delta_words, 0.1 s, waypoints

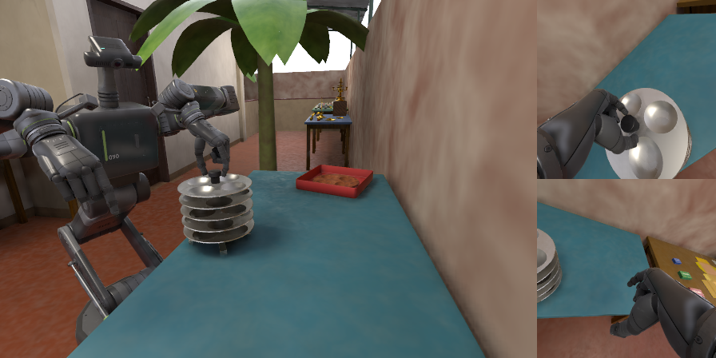R -325 195 507, 13 98 17, 80 0 -61, 56, tips 15 -1 124, 15 95 125, 6 44 74, -10 40 66, -22 39 59. L -152 204 738, 0 100 0, -94 0 35, 27, tips 15 -17 124, 15 -75 125, 7 -43 74, -9 -40 66, -21 -39 59. Base. Camera 407, -1 30 96, 100 3 0

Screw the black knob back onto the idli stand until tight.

R away 1 cw 1 close 1t500500500i500499500m500500500r500500500l501500500 L left 1 up 1 tipaway 1 ccw 18 close 1t500500500i500501500m499500499r500500499l500500500 B500500500
